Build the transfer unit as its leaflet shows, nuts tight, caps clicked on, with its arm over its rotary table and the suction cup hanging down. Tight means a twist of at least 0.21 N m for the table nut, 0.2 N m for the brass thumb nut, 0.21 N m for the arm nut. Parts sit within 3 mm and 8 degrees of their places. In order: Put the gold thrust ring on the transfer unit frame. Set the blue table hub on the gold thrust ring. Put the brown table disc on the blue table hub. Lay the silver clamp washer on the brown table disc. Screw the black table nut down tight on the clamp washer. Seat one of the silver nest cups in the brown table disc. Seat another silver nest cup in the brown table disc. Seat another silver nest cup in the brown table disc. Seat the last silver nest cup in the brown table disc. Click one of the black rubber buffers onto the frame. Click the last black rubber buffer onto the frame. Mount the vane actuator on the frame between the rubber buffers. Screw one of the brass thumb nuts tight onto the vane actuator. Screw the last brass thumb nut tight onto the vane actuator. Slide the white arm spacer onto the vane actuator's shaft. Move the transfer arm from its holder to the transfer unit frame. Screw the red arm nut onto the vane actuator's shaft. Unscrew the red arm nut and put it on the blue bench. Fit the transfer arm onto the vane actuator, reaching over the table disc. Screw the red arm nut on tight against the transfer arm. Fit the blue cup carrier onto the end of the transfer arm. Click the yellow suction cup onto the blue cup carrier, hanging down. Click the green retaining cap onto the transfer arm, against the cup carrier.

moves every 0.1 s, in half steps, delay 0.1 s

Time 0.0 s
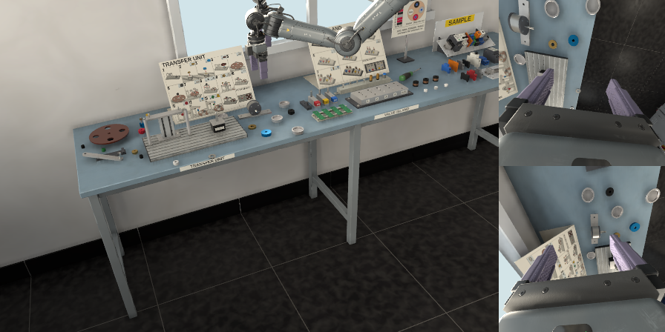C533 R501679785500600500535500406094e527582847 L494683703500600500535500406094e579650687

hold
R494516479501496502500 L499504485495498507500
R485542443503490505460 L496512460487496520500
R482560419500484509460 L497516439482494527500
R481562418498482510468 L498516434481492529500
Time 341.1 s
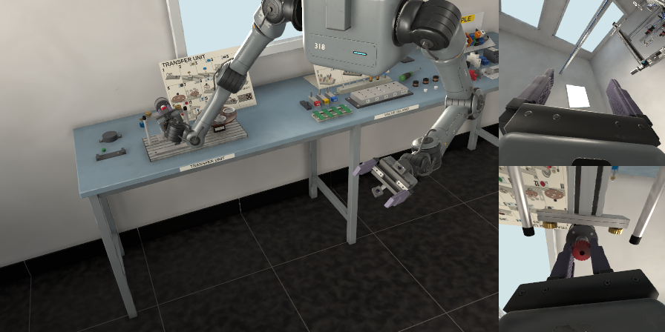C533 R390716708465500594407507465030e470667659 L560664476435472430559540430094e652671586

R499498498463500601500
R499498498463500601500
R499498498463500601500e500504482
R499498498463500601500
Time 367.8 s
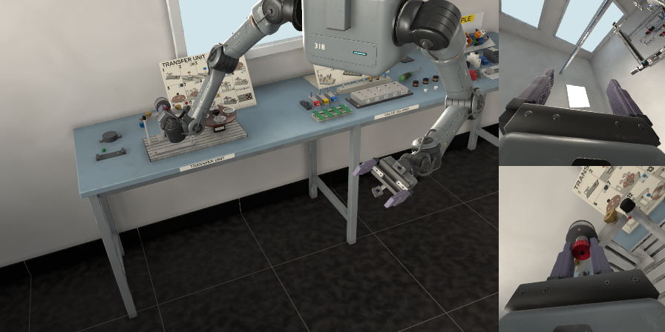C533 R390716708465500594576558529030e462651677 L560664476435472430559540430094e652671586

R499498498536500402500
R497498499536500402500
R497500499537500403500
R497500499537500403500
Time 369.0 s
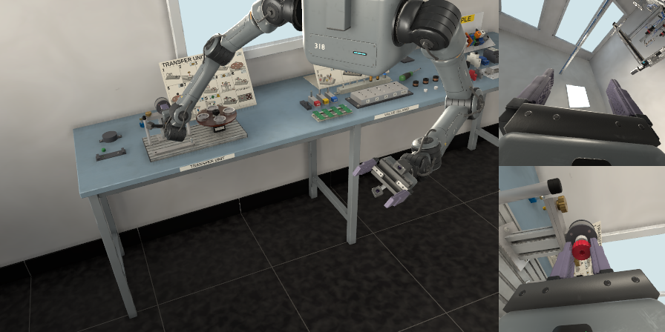C533 R390716707465500594480402492030e460646679 L560664476435472430559540430094e652671586

R499500498536502402500
R499500498533502410510
R499500498519502444509
R499500498506502481500
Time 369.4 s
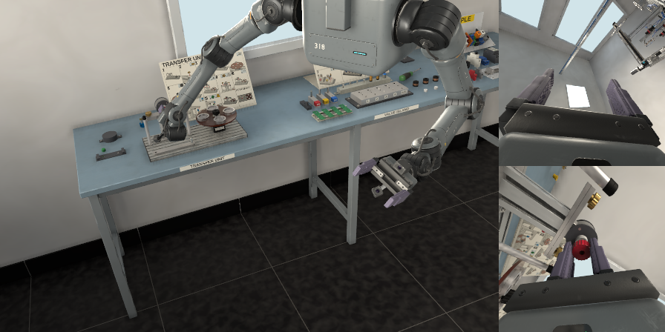C533 R390716707464500593424441471030e459647676 L560664476435472430559540430094e652671586

R499500498501502497500
R500502500
hold
hold
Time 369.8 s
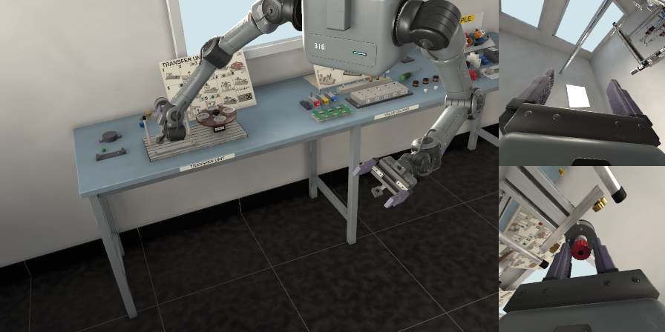C533 R390716707465500594422445471039e459647676 L560664476435472430559540430094e652671586

hold
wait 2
R500500500485500541500
R500500500469500585500
R501500502464500598500
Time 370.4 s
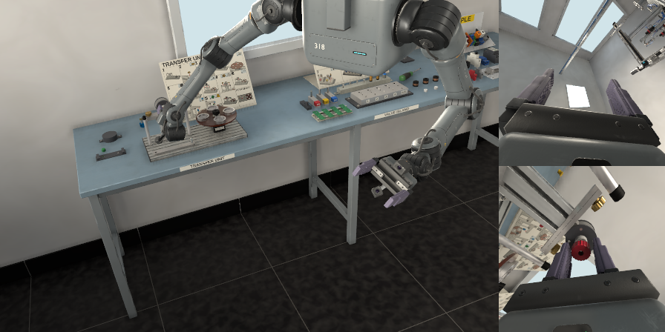C533 R390716707465500594436427476039e459647678 L560664476435472430559540430094e652671586

R500500500464498598500
R500500500464498598500
R501500502464500598500
R500498500464500598500
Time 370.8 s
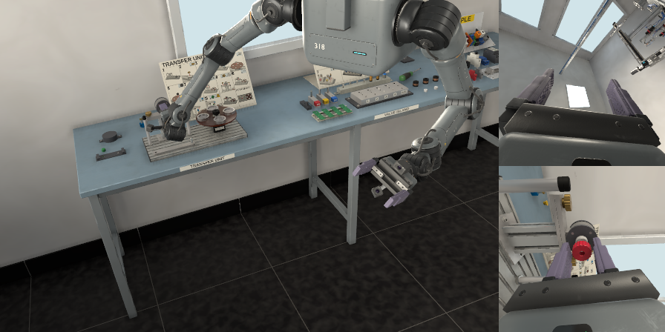C533 R390716707465500594505400502039e461646680 L560664476435472430559540430094e652671586

R500498500466500597500
R500500500465500596500
R500500500463498597500
R500500500464498598500
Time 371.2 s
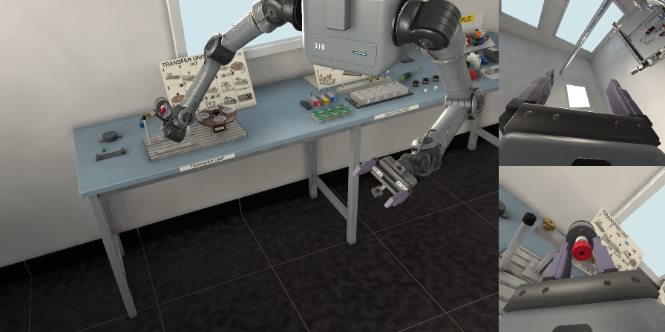C533 R390716707465500594570434526039e462646681 L560664476435472430559540430094e652671586

R500500500464500598500
R500500500464500598500
R500500500466500597500
R500500500464500598500e504520480
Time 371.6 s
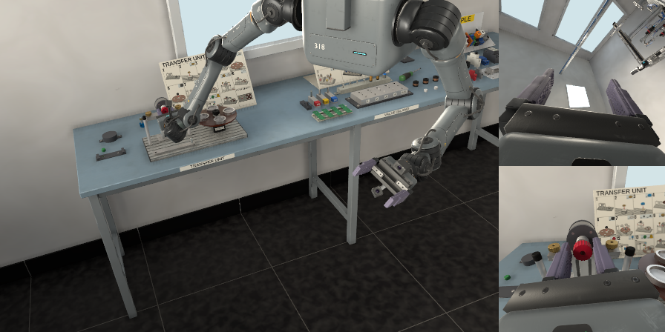C533 R390716707465500594593508535039e462648679 L560664476435472430559540430094e652671586

R501500497463500597500
R502500499463500597500
R500500500466500597500
R500500500466500597500
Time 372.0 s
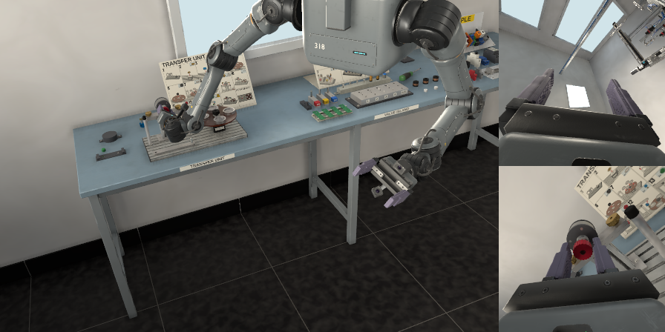C533 R390716707465501594560577522039e463653675 L560664476435472430559540430094e652671586

R499502498464500598500
R500500500464500598500
R500500500464498598500
R500500500466498597500
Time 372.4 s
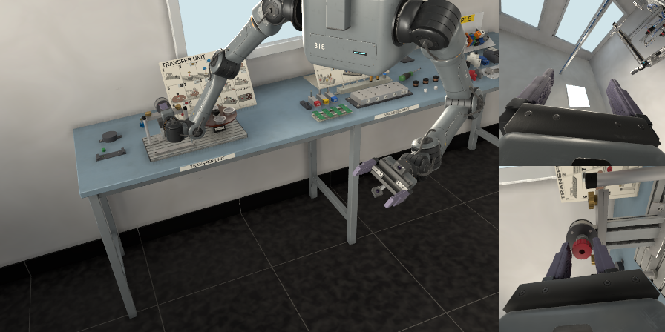C533 R390716707465500594490599496039e466660668 L560664476435472430559540430094e652671586

R500500500466500597500
R500500500463500597500
R502500499463500597500
R500500500464500598500
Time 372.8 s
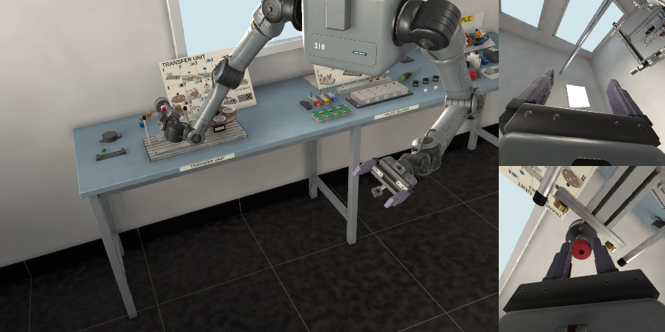C533 R390716707465500594426562472039e469665661 L560664476435472430559540430094e652671586

R499500498464500598500
R500500500464500598500e504510487
R500500500464498598500
R500500500464498598500
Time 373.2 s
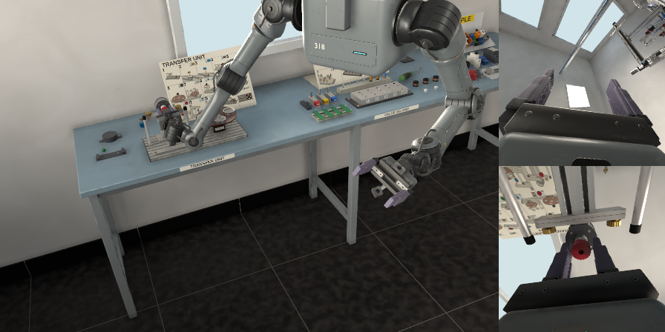C533 R390716707465500594407486465039e470668657 L560664476435472430559540430094e652671586

R502500499464500598500
R500500500464500598500
R500500500467500590500
R500500500478500555500
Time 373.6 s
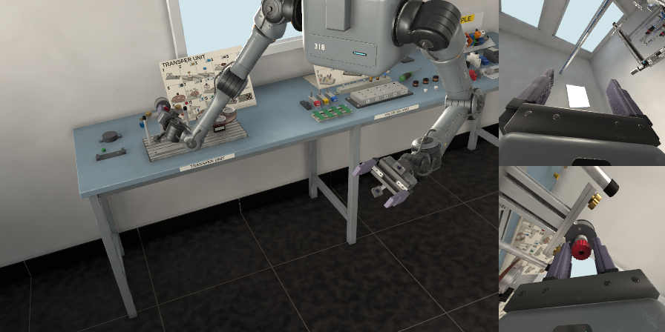C533 R390716707465500594444420479039e470669653 L560664476435472430559540430094e652671586

hold
R500500500499500503500
R500500500500500500461
hold
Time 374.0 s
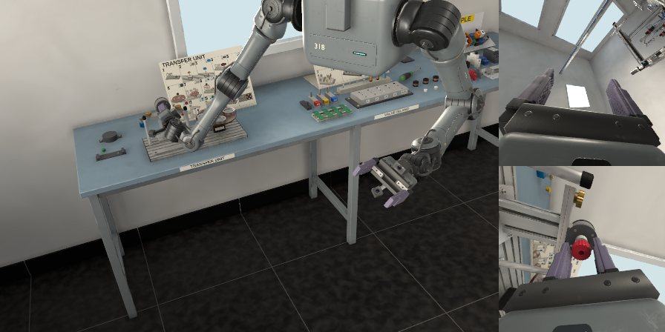C533 R390716707465500594458410485039e471669653 L560664476435472430559540430094e652671586

hold
hold
hold
hold
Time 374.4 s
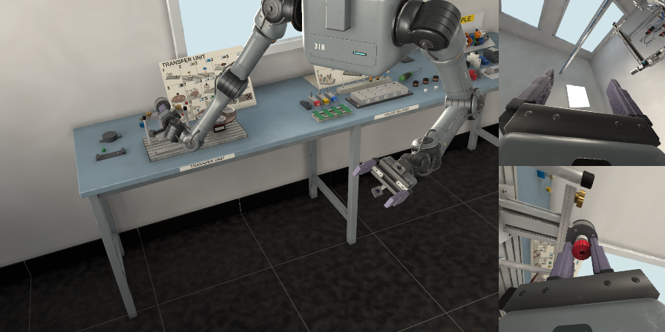C533 R390716707465501594458411485030e471669653 L560664476435472430559540430094e652671586

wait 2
R500498500517500458500
R499498498532500417500e498494514
R497498499537500403500
R498498501537500403500
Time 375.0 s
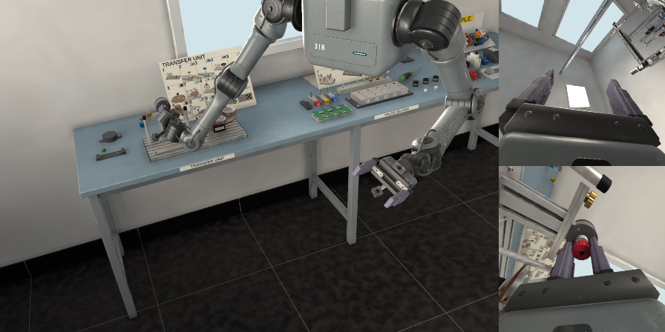C533 R390716707465500594427438473030e470668655 L560664477435472430559540430094e652671586

R498498501536500402500
R498498501536500402500
R497498499536500402500e495486525
R497498499536500402500
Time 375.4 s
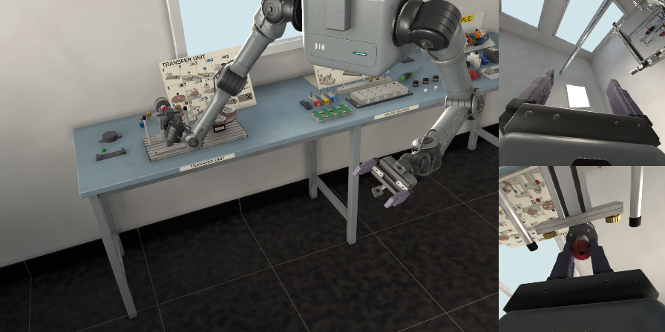C533 R390716707465500594407512465030e469666659 L560664476435472430559540430094e652671586

R497498499536500402500
R497498499536500402500
R497498499536500402500e488478530
R497498499536500402500
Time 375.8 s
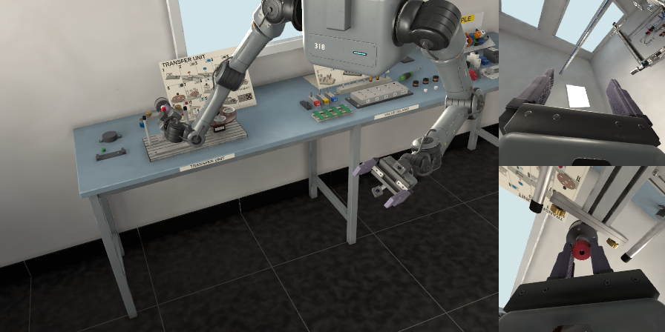C533 R391716707465500594443580479030e468663664 L560664476435472430559540430094e652671586

R497498499536500402500
R497498499536500402500
R497498499536500402500
R497498499536502402500
